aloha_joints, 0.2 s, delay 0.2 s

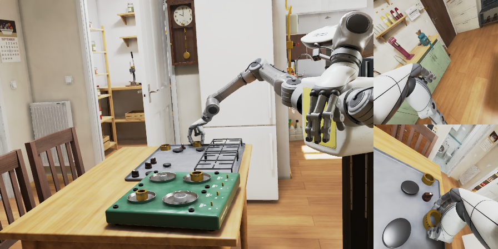R joints 84 114 -125 81 -86 23 -145, 406 -789 36, 0 0 -100, 68 -73 0, 41, tips 14 22 134, 27 80 135, 7 79 135, -11 44 64. L joints 39 129 -32 121 95 -62 58, 472 569 352, 0 0 -100, -85 -53 0, 104, tips 9 10 133, 25 -112 135, 6 -113 135, -11 -113 131. Torso joints 588. Base. Camera 960 1299 539, -23 -96 -18, -97 25 -8
[0.689, 2.251, -0.554, 2.106, 1.661, -1.076, 1.014, 1.00, 0.009, 0.010, 0.133, 0.025, -0.112, 0.135, 0.006, -0.113, 0.135, -0.011, -0.113, 0.131, 1.461, 1.993, -2.178, 1.410, -1.507, 0.400, -2.526, 0.40, 0.014, 0.022, 0.134, 0.027, 0.080, 0.135, 0.007, 0.079, 0.135, -0.011, 0.044, 0.064, 0.588, 0.000, 0.000, 0.000]

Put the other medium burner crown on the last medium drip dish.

[0.689, 2.251, -0.555, 2.106, 1.660, -1.075, 1.014, 1.00, 0.009, 0.010, 0.133, 0.025, -0.112, 0.135, 0.007, -0.113, 0.135, -0.011, -0.113, 0.131, 1.472, 2.014, -2.148, 1.417, -1.508, 0.440, -2.546, 0.25, 0.017, 0.054, 0.124, 0.024, 0.063, 0.131, 0.007, 0.062, 0.129, -0.011, 0.046, 0.060, 0.588, 0.000, 0.000, 0.000]
